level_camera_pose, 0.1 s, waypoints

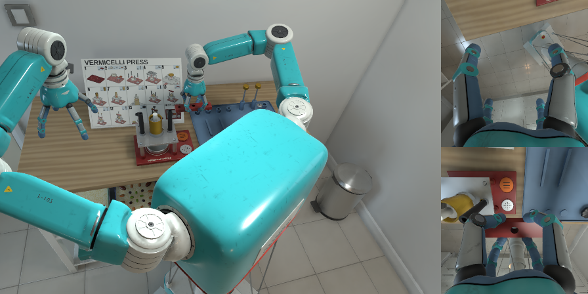R -21 738 891, 0 100 0, 87 0 -49, 43, tips 0 -28 122, 28 0 123, 0 28 122, -28 0 122. L -338 564 571, 0 100 0, 67 0 74, 126, tips 0 73 123, 73 0 123, 0 -73 123, -73 0 123. Base. Camera 973, 9 73 68, 99 -12 0
R495684473500600500587500451043t500500500i500500500m500500500r500500500 L416641393500600500567500574126t500500500i500500500m500500500r500500500 B500500500

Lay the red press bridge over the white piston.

R470677468500600501587500451028t500516494i477500490m500477489r522500490 L415641393 B501500500
